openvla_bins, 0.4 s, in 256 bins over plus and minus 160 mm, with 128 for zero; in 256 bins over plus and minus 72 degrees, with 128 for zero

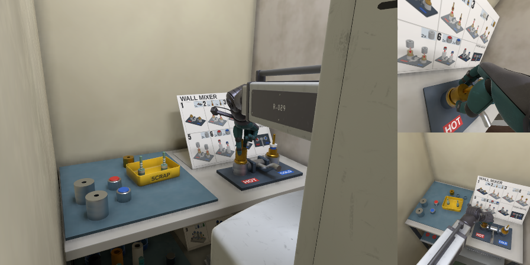R 148 58 985, -3 96 29, 38 -26 89, 39, tips 9 20 122, 25 71 123, 6 76 123, -8 29 65, -17 31 57. Base. Camera 433, 2 -96 -28

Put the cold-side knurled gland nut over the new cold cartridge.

126 84 116 128 122 126 134 130 127 128 128 130 128 128 128 128 127 130 136 128 128 134 128 128 128
